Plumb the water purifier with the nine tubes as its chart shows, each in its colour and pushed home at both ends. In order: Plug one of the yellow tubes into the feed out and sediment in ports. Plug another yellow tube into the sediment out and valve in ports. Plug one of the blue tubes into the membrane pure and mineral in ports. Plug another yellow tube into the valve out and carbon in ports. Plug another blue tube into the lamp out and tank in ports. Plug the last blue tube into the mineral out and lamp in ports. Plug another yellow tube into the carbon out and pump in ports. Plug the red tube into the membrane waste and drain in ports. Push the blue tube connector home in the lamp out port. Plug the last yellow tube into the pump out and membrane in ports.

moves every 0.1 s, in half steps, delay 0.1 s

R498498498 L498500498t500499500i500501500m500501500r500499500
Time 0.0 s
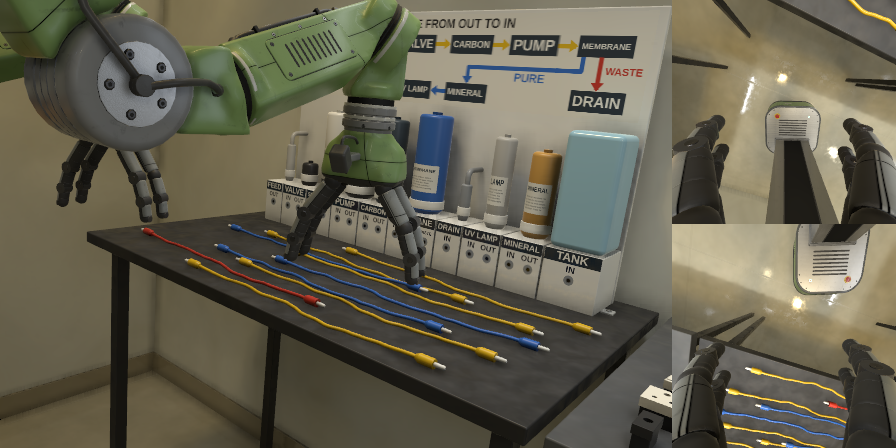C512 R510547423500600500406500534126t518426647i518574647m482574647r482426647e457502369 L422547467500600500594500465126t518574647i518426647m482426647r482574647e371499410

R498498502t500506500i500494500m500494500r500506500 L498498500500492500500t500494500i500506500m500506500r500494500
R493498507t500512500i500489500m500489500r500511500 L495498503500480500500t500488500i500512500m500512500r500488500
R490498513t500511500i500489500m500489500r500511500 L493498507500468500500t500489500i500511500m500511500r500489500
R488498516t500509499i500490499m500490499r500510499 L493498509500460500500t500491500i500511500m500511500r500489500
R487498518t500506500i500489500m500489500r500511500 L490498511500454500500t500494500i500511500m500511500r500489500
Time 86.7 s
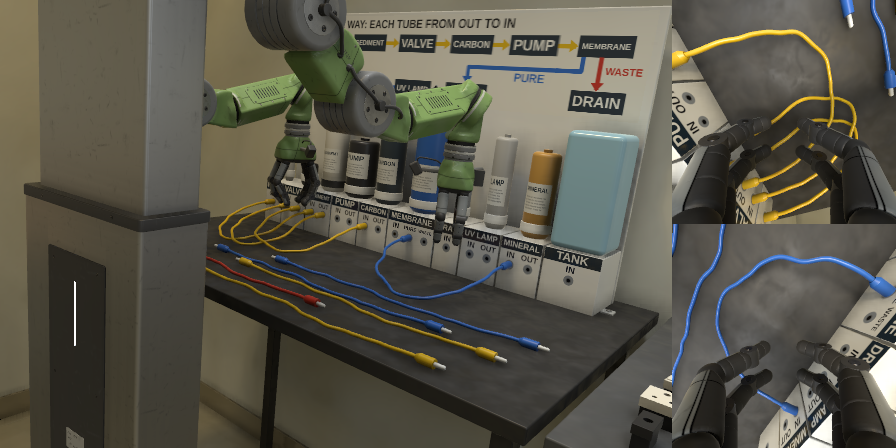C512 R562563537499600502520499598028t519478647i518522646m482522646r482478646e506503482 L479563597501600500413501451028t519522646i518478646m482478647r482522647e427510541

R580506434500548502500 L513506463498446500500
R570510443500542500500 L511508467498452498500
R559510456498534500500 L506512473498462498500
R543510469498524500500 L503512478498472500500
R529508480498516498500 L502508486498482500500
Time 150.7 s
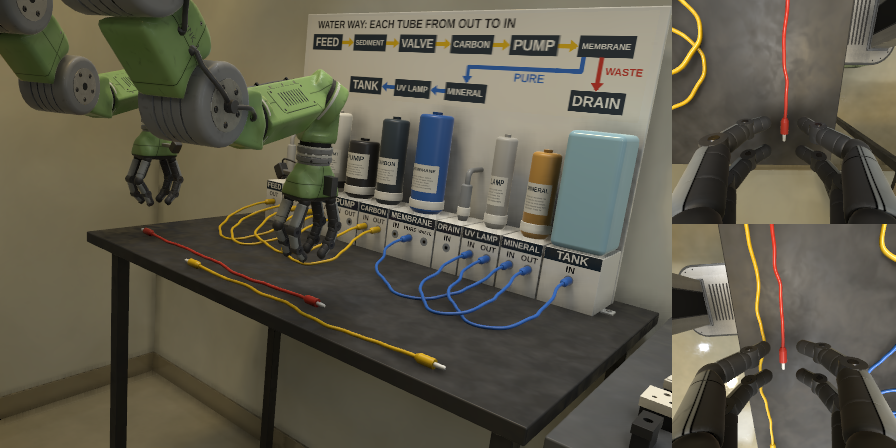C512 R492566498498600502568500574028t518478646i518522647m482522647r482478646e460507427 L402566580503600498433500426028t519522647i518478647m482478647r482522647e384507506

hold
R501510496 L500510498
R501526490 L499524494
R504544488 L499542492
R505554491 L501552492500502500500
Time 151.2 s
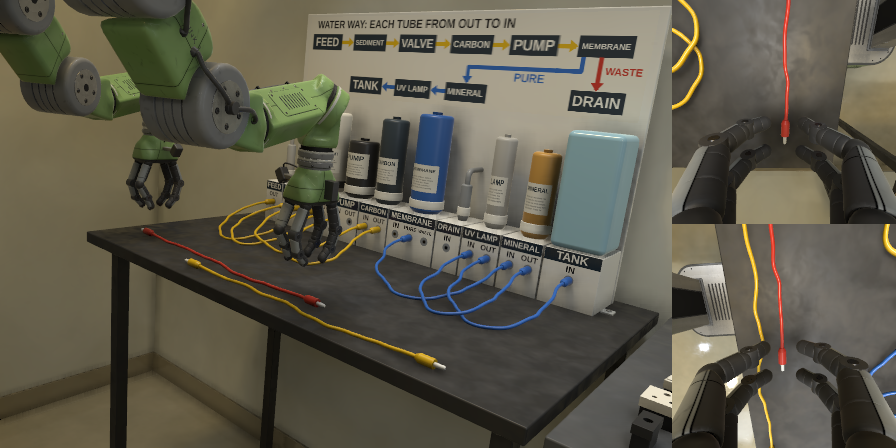C512 R492569498498600502568500574028t518478646i518522647m482522647r482478646e460507427 L403569580502600498433500426028t519522647i518478647m482478647r482522647e385507506

R503552492 L503552494
R501544496 L502544498502502500500
R500532498 L501532496
R498520498 L499520496
R498510498 L499508496
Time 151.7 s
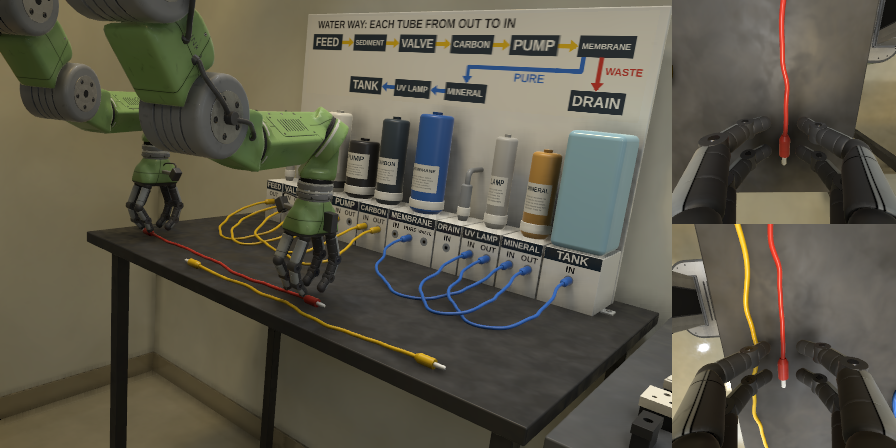C512 R493581497498600502568500574028t518478646i518522647m482522647r482478646e460510427 L403581579502600498432500426028t519522647i518478647m482478647r482522647e385510506

hold
hold
R500498498
R500500498t500502500i500496500m500497500r500502500 L500500498t500497500i500503500m500503500r500497500
R499508496t500505500i500494500m500495500r500504500 L501506496t500495500i500505500m500505500r500495500
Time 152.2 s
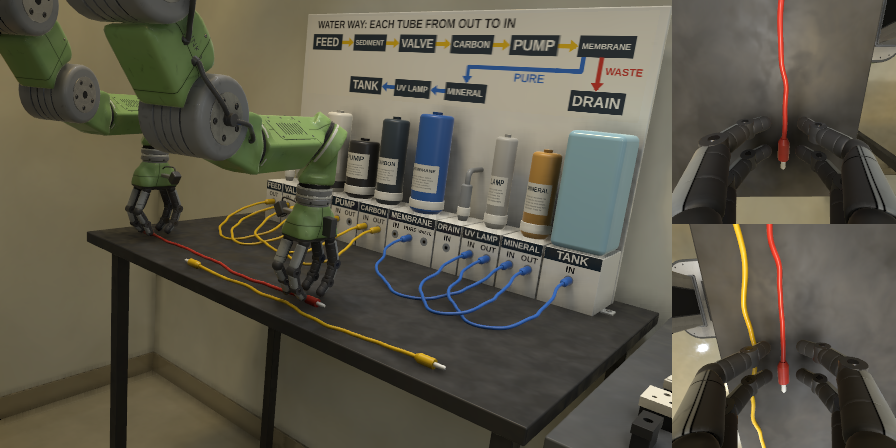C512 R493583497498600502568500574028t518478646i518522647m482522647r482478646e460510427 L403583579502600498432500426028t519522647i518478647m482478647r482522647e385510505

R499514494500498500500i500494500m500495500r500504500 L501514496t500495500i500505500m500505500r500495500
R499514496t500505500i500494500m500495500r500504500 L501514496t500495500i500505500m500505500r500495500
R500510498t500504500i500494500m500495500r500504500 L501510496t500495500i500505500m500505500r500495500
Rt500504500i500494499m500495500r500504500 Lt500495500i500505500m500505500r500495500
Rt500504500i500494499m500495500r500504500 Lt500495500i500505500m500505500r500495500
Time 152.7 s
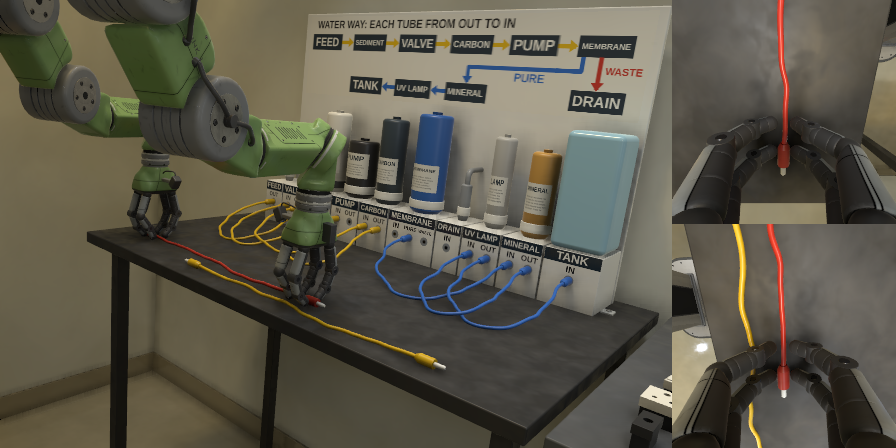C512 R493585497498600502567499574012t518485646i518513647m482515646r482484646e460511427 L403585579502600499432500426012t519513647i518485647m482485647r482515647e385510505

R499504496500500502500t500504500i500494500m500495500r500504500 Lt500495500i500505500m500501500r500499500
Rt500504500m500501500r500499500 Lt500495500i500505500r500500499
Rt500504500i500495500m500501500r500499500 Lt500495500i500505500
Rt500505500i500494500 Lt500494500i500506500
Rt500506499i500493499 Lt500493499i500507499r500501500
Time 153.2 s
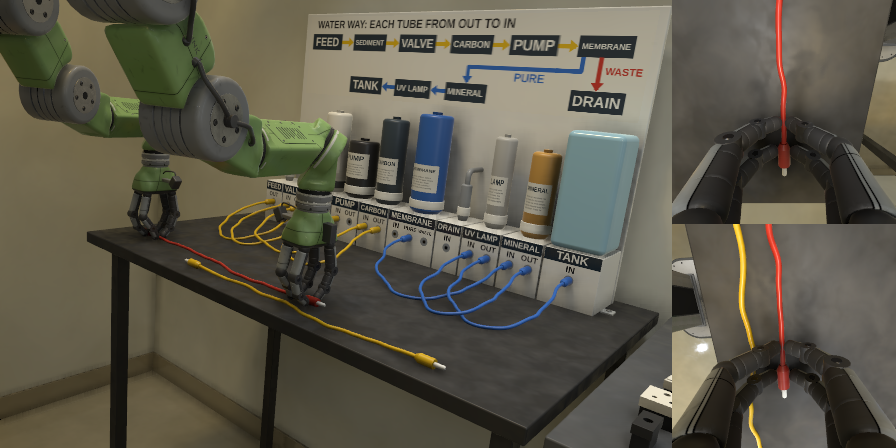C512 R493585497498600502567500574002t518490647i518508648m482513646r482484646e460511427 L403585579502600499432500426002t519508648i518490648m482486647r482515646e385510506

Rt500507499i500495499 Lt500497498i500504498m500502499r500499500
Rt500511495i500484492m500487495r500513495 Lt500487494i500518492m500516494r500485495
Rt500520489i500471483m500474487r500526488 Lt500478488i500530483m500528486r500473487
Rt500528483i500461473m500465479r500535480 Lt500472483i500538475m500535479r500466480
hold
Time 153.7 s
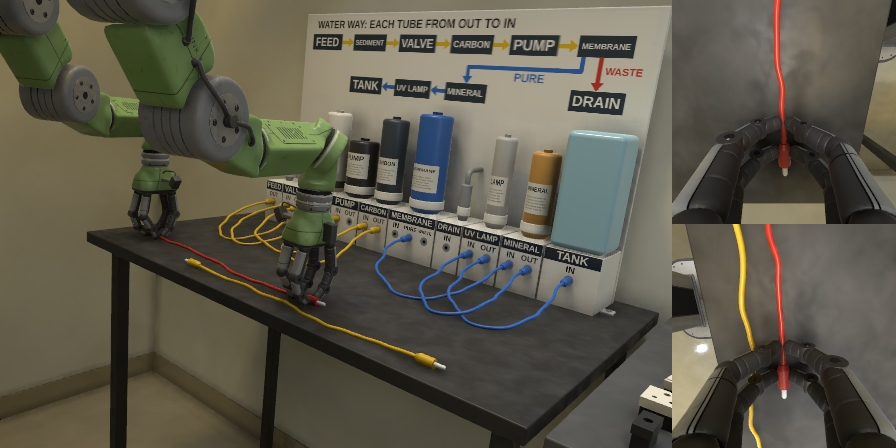C512 R493585497498600503567500574001t519491648i518507648m482511646r482487646e460511427 L404585579502600498432500426001t519507647i518490648m482489646r482513646e385510506

R497500495t500527484i500462474r500533481 L499500496m500533480
R496478497498496500500 L503476492500504500500r500467481
R498448502498492500500 L508446489500510500500
R497414504500488500500 L514414486500514500500
R497394504500484502500 L519394480498516500500
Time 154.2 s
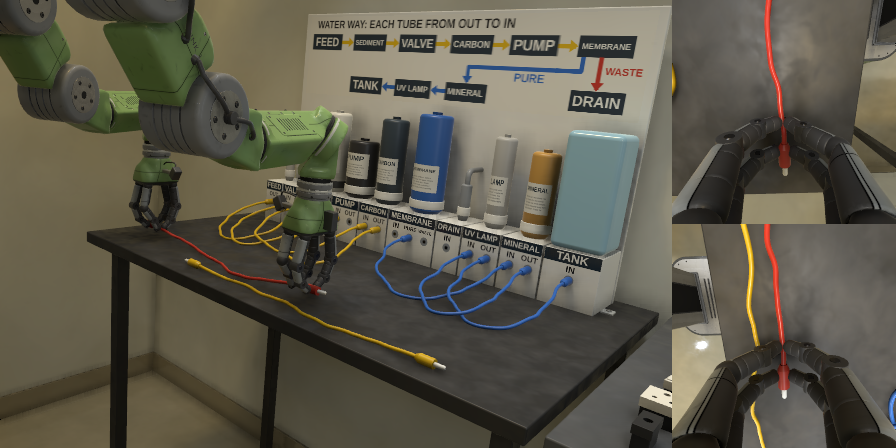C512 R493578497498600502564500577000t519491647i518507648m482511646r482487646e460510427 L405578578502600498429500430000t519507647i518490648m482489646r482513646e385510504

R497388508500474502500 L528388474498524502500
R496396512500466502500 L537398467498532502500
R494418517500458502500 L548420458496542499500
R493440521500450502500 L557440451496550499500
R493462521497448504500 L562460446496554501500
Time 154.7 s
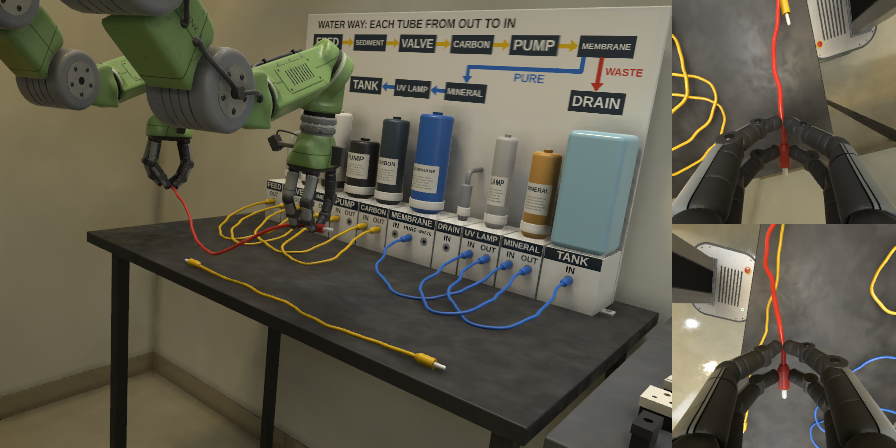C512 R491553500496600502539500592000t519491647i518507648m482511646r482487646e461503430 L414553569502600497412500453000t519507647i518490648m482489646r482513646e386504501

R493476521497448504500 L562474446496556501500
R491484521500448502500e510498530 L562482446496554499500
R491488521502448502500e508504527 L562488446496554499500e512482486
R491492521502448502500 L560492446496554499500
R491494521500448502500 L560494448496554499500
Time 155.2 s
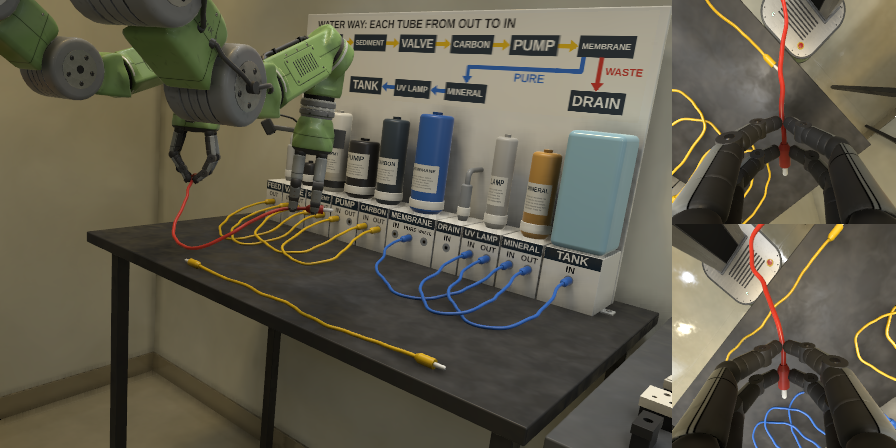C512 R490547507494600499492501600000t519491647i518507648m482511646r482487646e463501437 L431547555498600494400498501000t519506647i518490648m482489646r482513646e389500496

R491496519500448502500 L560496448498552498500
R493496521500448502500 L560496448498552498500
R491496521499448504500 L560496448498554500500
R491496521500450502500 L560496448496552499500
R494496517502456502500 L553496453496546499500
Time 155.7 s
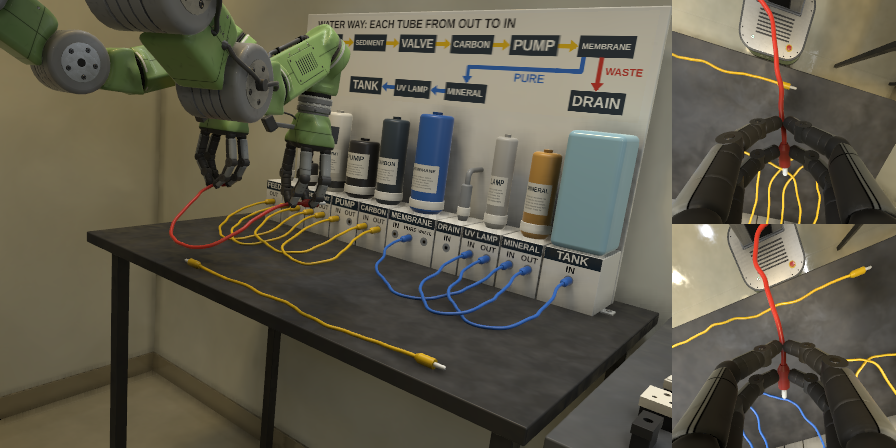C512 R487547512493600495446501584000t519491647i518507648m482511646r482487646e465500444 L447547542495600494413499549000t519506647i518490648m482489646r482513646e394498493

R494496513502464502500 L542496461498538498500
R495496509502474500500 L530496472498528498500
R495496505500482500500 L519496480498518500500
L510498489
L503500494500502498500
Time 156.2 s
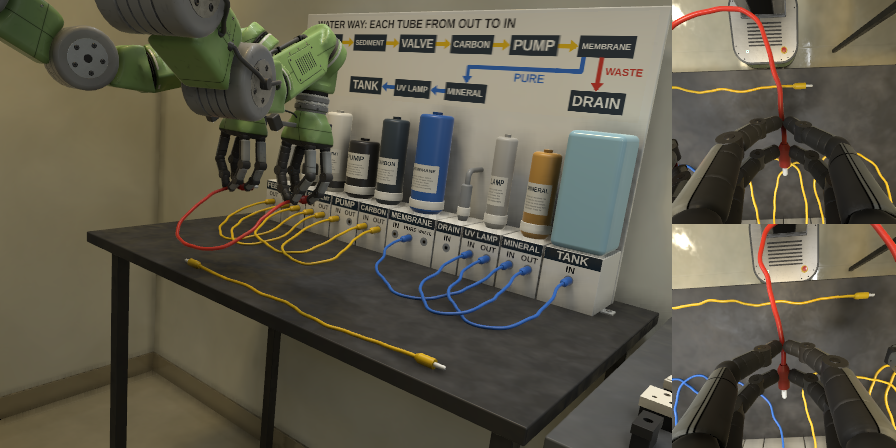C512 R486546516494600493426500567000t519491647i518507648m482511646r482487646e465499448 L456546534494600494429500571000t519506647i518490648m482489646r482513646e398496493

R498500498500500500500
hold
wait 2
L498498500
L498500500
hold
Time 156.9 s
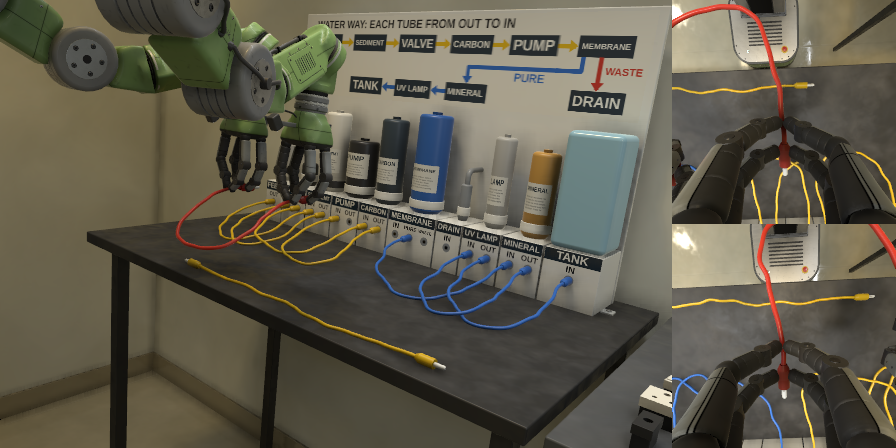C512 R486546516494600493426500567000t519491647i518507648m482511646r482487646e465499448 L456546534495600494429500571000t519506647i518490648m482489646r482513646e398496493

hold
L498498498
hold
B502499500
B508496500
B518491500
L504500501500500502500 B528486500
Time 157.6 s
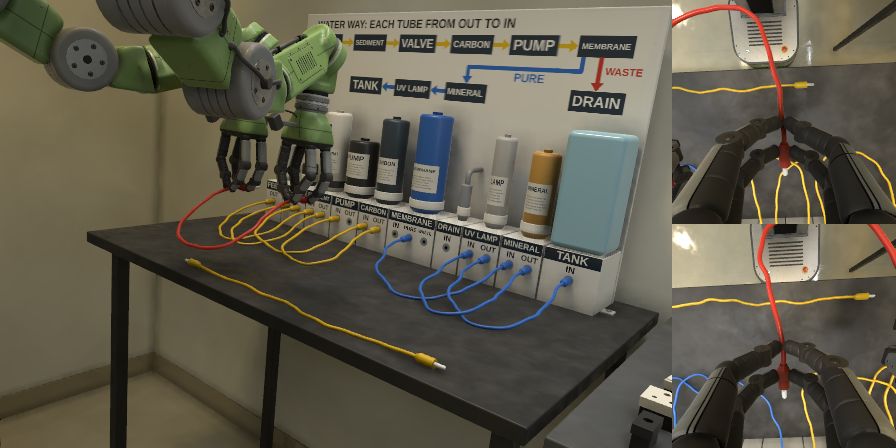C512 R487546516494600493426500567000t519491647i518507648m482511646r482487646e466499449 L456546534495600494429501571000t519506647i518490648m482489646r482513646e399496493

B536482500
R512504504 B543479500
B548476501
B551475501
B553474500
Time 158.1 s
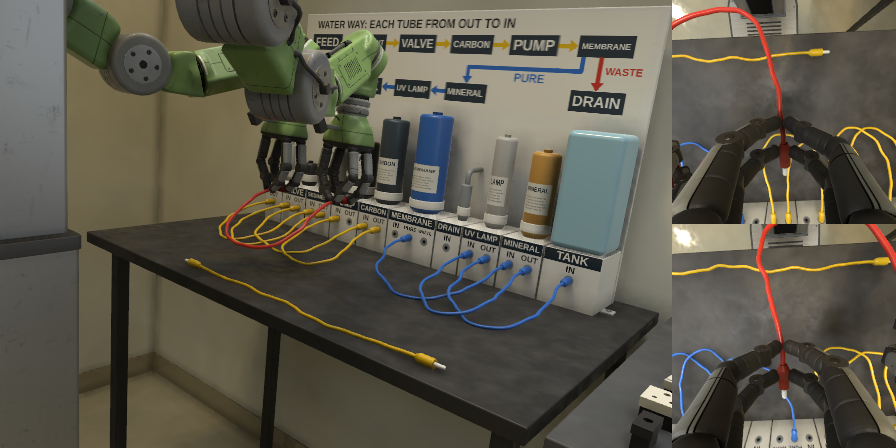C512 R505546524494600493426500567000t519491647i518507648m482511646r482487646e487499457 L474546542494600494429500571000t519506647i518490648m482489646r482513646e420496502

B552474500
B550475500
B546477501
B541480500
B534484500
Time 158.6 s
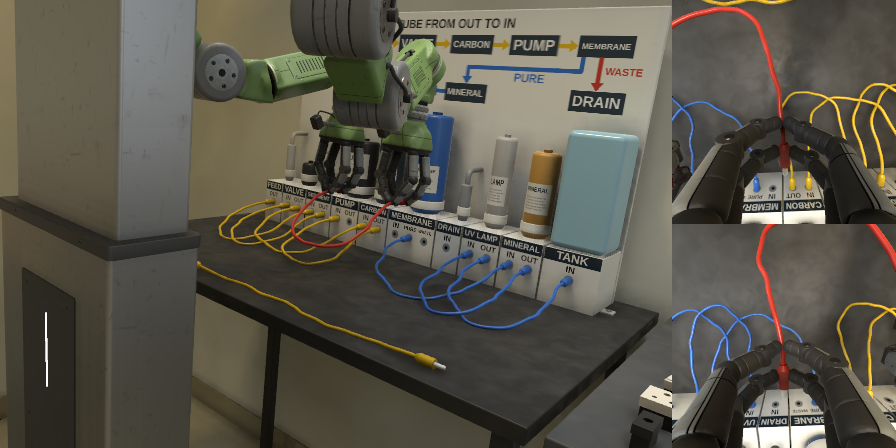C512 R535546537494600493426500567000t519491647i518507648m482511646r482487646e514499469 L505546555494600494429500570000t519506647i518490648m482489646r482513646e447496513

B525488500
B516492500
hold
hold
hold
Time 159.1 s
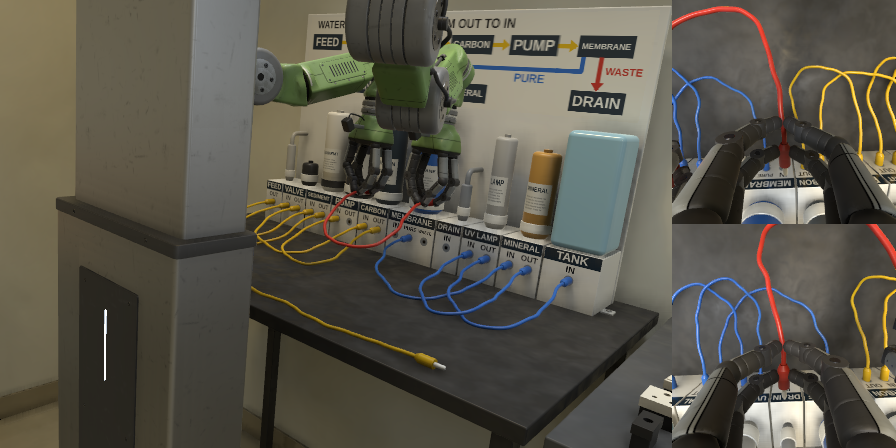C512 R548546542494600493426500567000t519491647i518507648m482511646r482487646e526499474 L517546560494600494429500570000t519506647i518490648m482489646r482513646e459496518

hold
hold
hold
hold
hold
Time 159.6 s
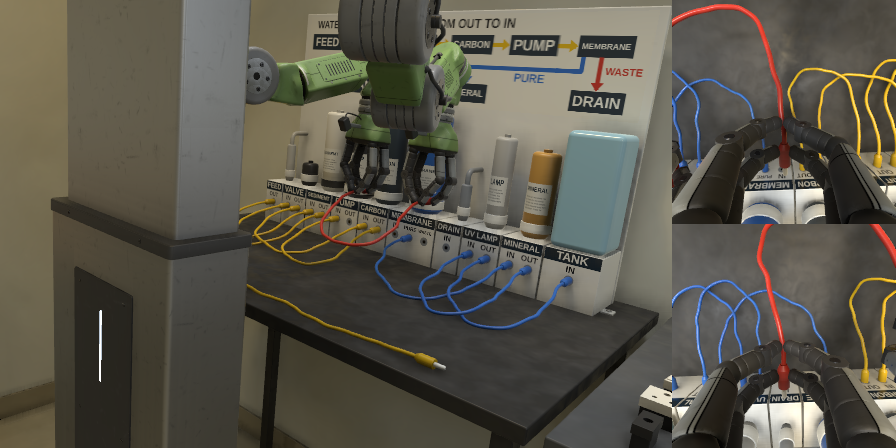C512 R547546542494600493426500567000t519491647i518507648m482511646r482487646e526499474 L516546560494600494429500570000t519506647i518490648m482489646r482513646e459496519

hold
hold
hold
hold
hold
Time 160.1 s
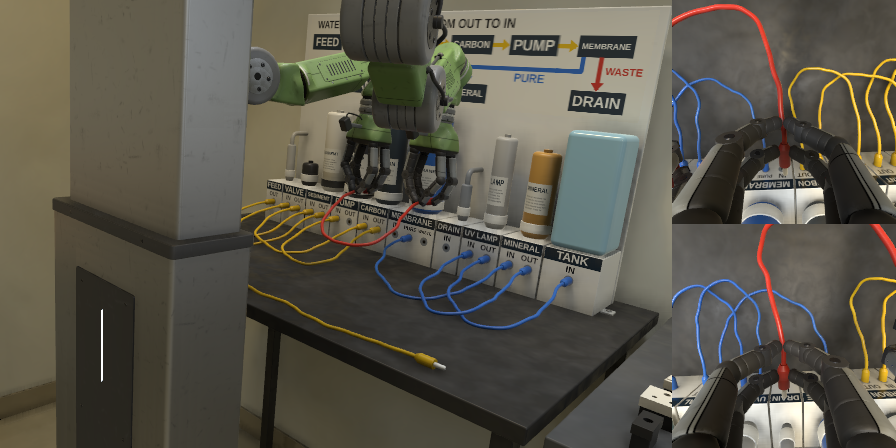C512 R547546542494600493426500567000t519491647i518507648m482511646r482487646e526499474 L516546560494600494429500570000t519506647i518490648m482489646r482513646e459496519

hold
hold
hold
R502512502502500498500 L502508502503498496500
R505532507507500495500 L507524507507498495500
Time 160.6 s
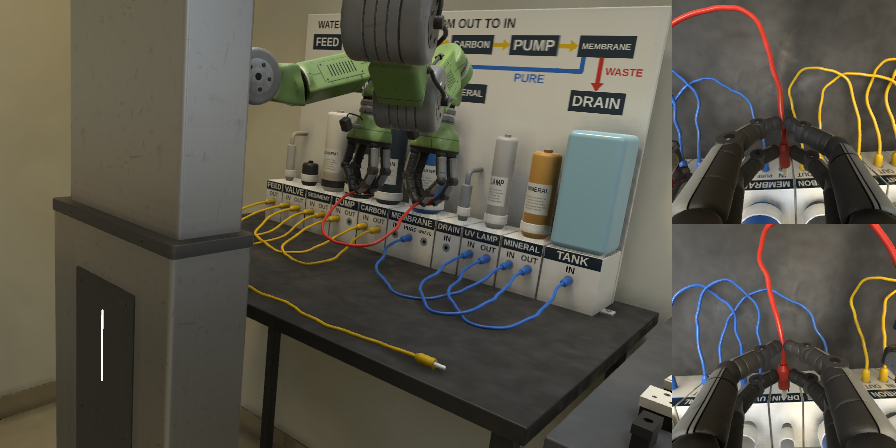C512 R547546542494600493426500567000t519491647i518507648m482511646r482487646e526499474 L516546560494600494429500570000t519506647i518490648m482489646r482513646e459496519

R511554512509500491500 L513540512509496491500
R512570514509498491500 L516552514512496489500
R514574516509498491500 L518556517510496489500
R512572514509498491500 L516556514509496491500
R511562512509498493500 L513548512
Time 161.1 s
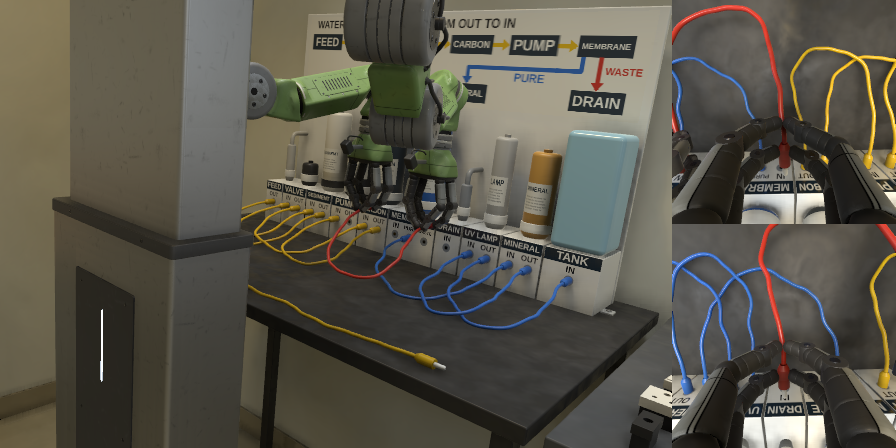C512 R550561545500600499425500566000t519491647i518507648m482511646r482487646e525506473 L520557564501600501427500568000t519506647i518490648m482489646r482513646e458503518

R511550510 L507540509503498496500
R509538507 L505528507
R505526505 L504518503
L502508500
R498502500
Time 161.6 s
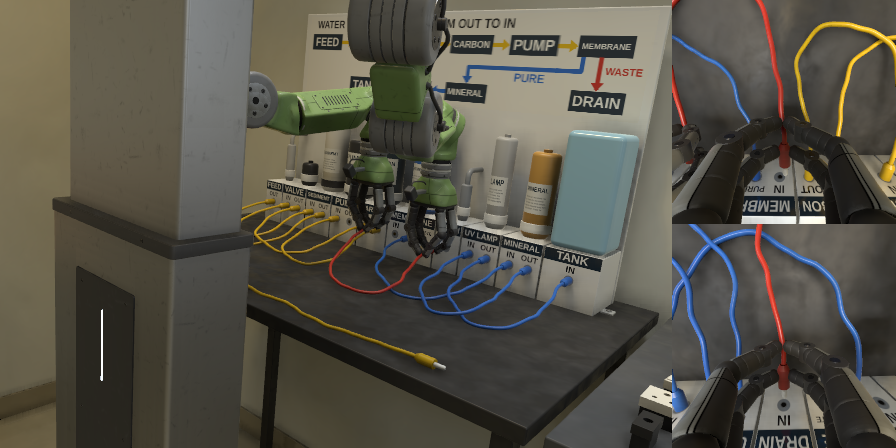C512 R553573548503600503424500565000t519491647i518507648m482511646r482487646e526508473 L523567567503600503426500567000t519506647i518490648m482489646r482513646e458506518

R498498498502500498500
hold
hold
hold
hold
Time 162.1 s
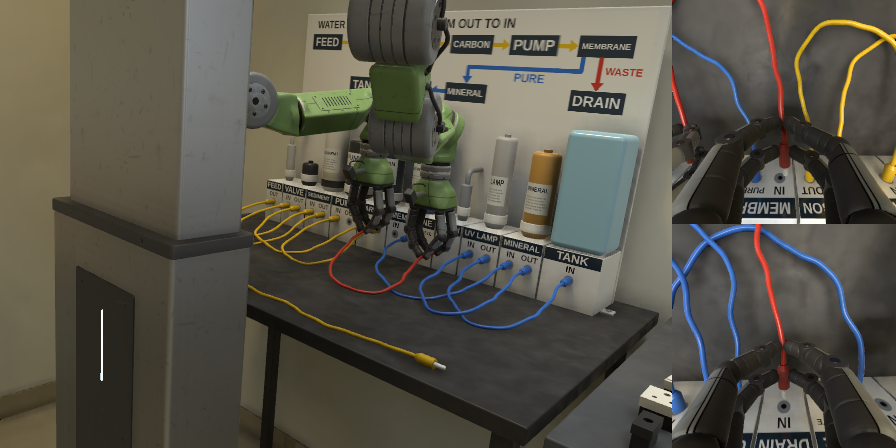C512 R553574549503600504424500565000t519491647i518507648m482511646r482487646e525509473 L523568567504600504426500567000t519506647i518490648m482489646r482513646e458506518

R503502505500502500500t500531480i500457467m500461474r500538475
R509504509t500540469i500447449m500451458r500549460
R513502512t500541467i500446446m500450455r500550457
R514500512
R512496514500500500500
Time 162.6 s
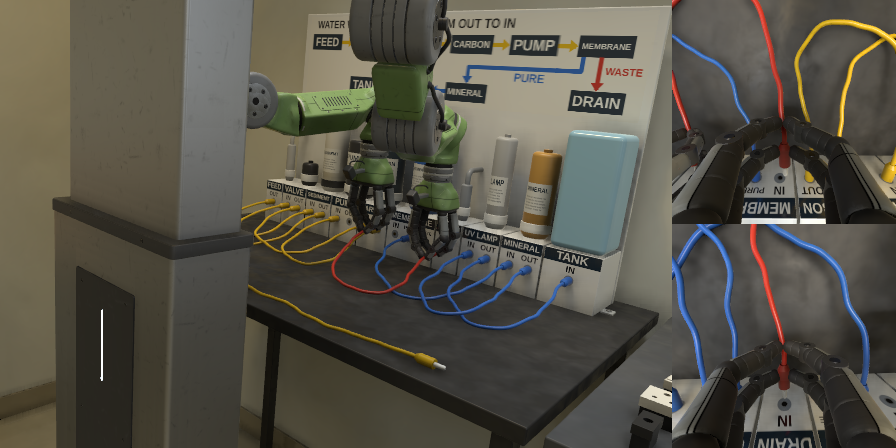C512 R555575551503600504425500566000t519492647i518507648m482511646r482488645e527508475 L523568567504600504426500567000t519506647i518490648m482489646r482513646e458506518

R511498512
R512496514
R513494512
R512490514
R516490518m500449455
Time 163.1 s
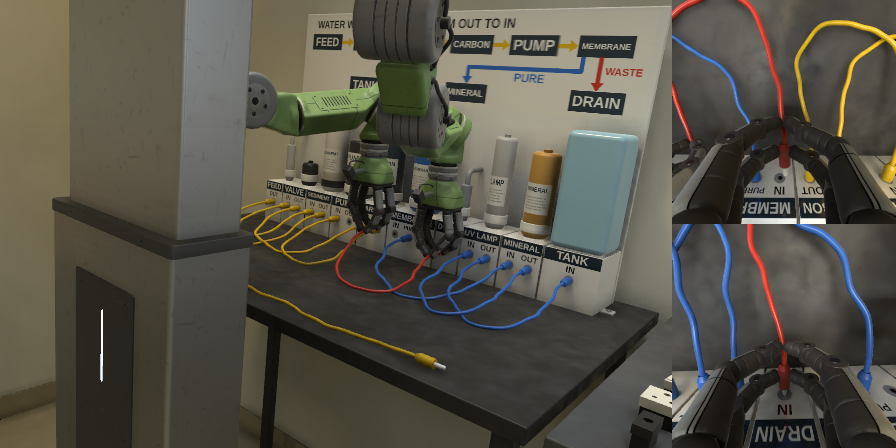C512 R557574553503600503425500566000t519492647i518507648m482511646r482488645e529505479 L523567566504600504426500567000t519506647i518490648m482489646r482513646e458506518

R521492523
R521492525
R524490530
R528490532
R521494525
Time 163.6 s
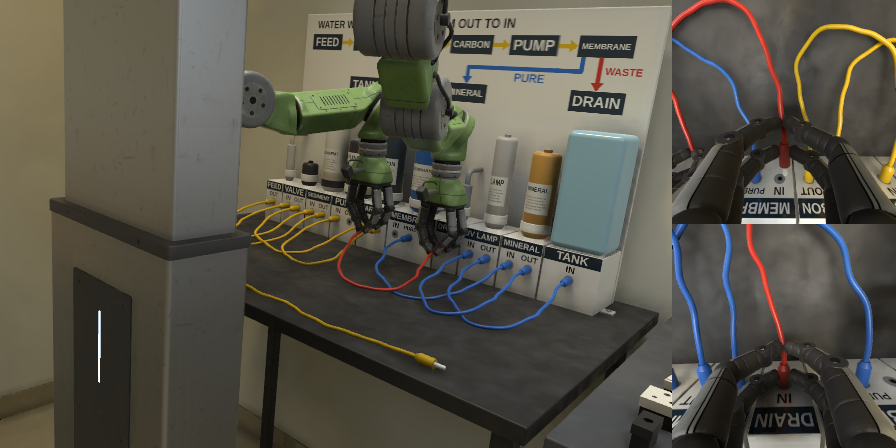C512 R559574556502600502425501566000t519492647i518507648m482511646r482488645e531503483 L522567566504600504426500567000t519506647i518490648m482489646r482513646e458506518

R519494523 L503504505
R510496514
R503498505
R498500500
R495500495
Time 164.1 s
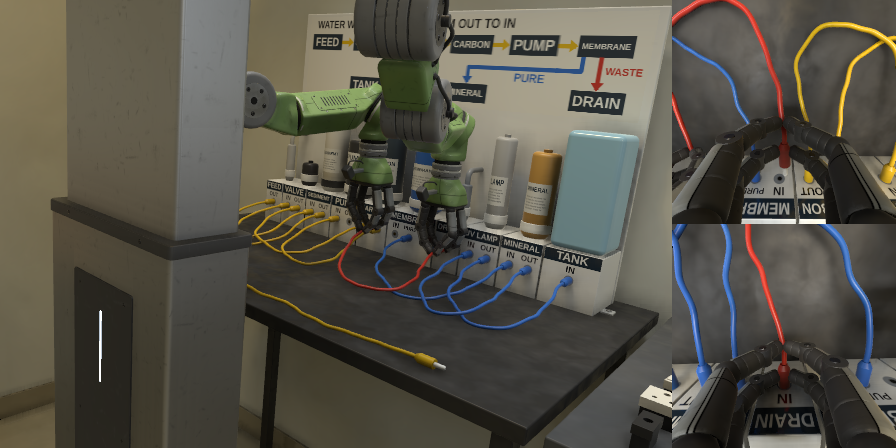C512 R559573556503600503425500566000t519492647i518507648m482511646r482488645e531503483 L522567566504600504426500567000t519506647i518490648m482489646r482513646e458506519

R495500495
R495500495
hold
hold
R496500497t499540469i500447447m500450456r500549459
R498500498t499530479i500457464m500459470r500539472
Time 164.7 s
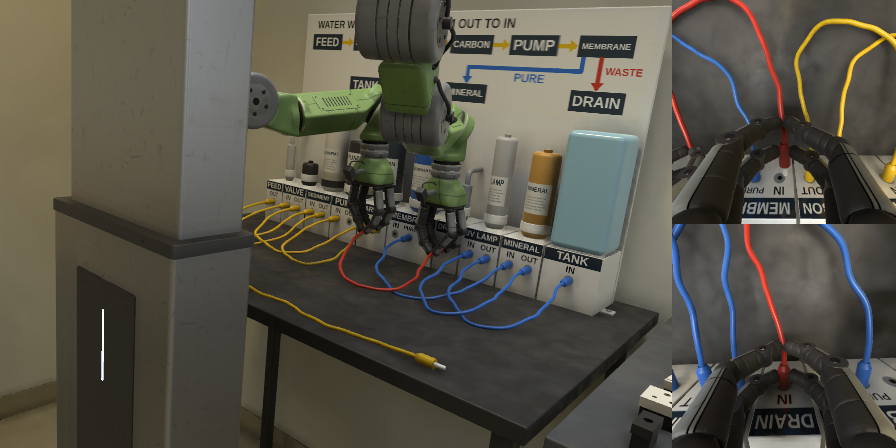C512 R559574555503600504425500566000t519492647i518507648m482511646r482488645e530505481 L523568567504600504426500567000t519506647i518490648m482489646r482513646e458506518

R498500500t499507494i500486489m500486492r500514493
Rt500489499i500511498m500508500r500493501
Rt500486500i500516499m500511500r500490501
R498496498t500485502i500517501m500512502r500489502
R499478496t500494501i500509501m500507501r500493501
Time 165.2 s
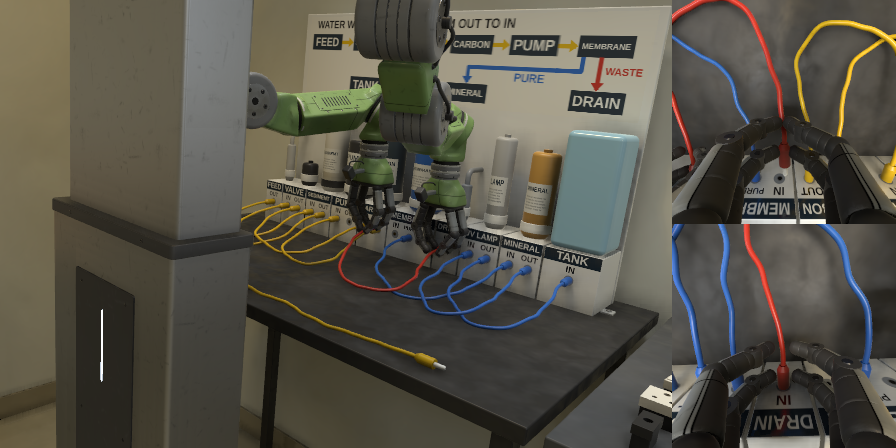C512 R559574555503600503425500566022t519480646i518518646m482519646r482481646e530504481 L523568567504600504426500567000t519506647i518490648m482489646r482513646e458506518

R497456490t500500501i500502500m500502500r500498500 L503498496
R502444474t500502500i500499500m500499500r500501500 L518500484
R512444453 L536504471
R525458437 L558506458
R534474428 L569510451
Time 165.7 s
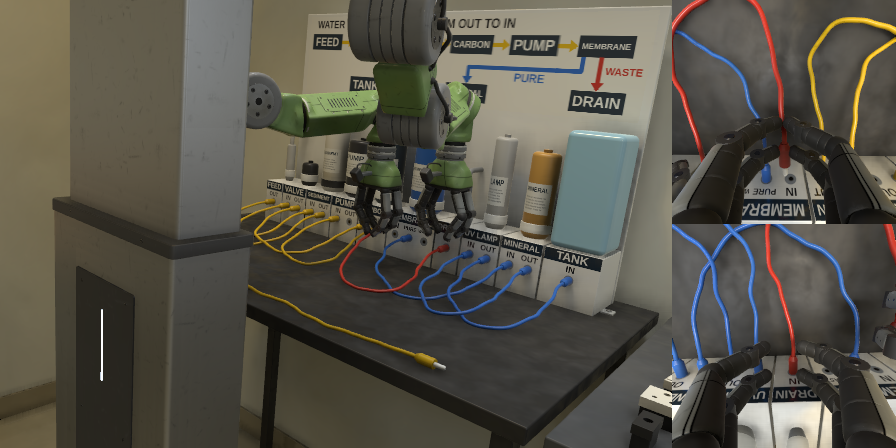C512 R560562549504600504425500566028t519478647i518522646m482522647r482478647e529505476 L528569563503600504426500567000t519506647i518490648m482489646r482513646e460506518

R532486432 L566512459
R526488443 L554516471
R520492460 L534518488
R512494473 L516518502
R502498484 L503510505
